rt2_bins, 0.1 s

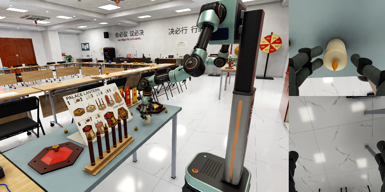R 454 -320 924, 0 0 -100, 0 100 0, 126, tips 0 -75 146, 12 74 147, -12 74 147. L 379 447 809, 0 2 -100, 0 -100 -2, 46, tips 0 32 145, 12 -31 147, -12 -31 147. Base. Camera -269 1244 1249, 62 -74 -28, -77 -64 -3

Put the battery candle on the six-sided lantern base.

0 128 128 128 128 128 128 0 128 128 128 128 128 128 128 128 128 128 128 128 128 128 128 165 128 126 128 128 130 128 128 130 128 128 128 128
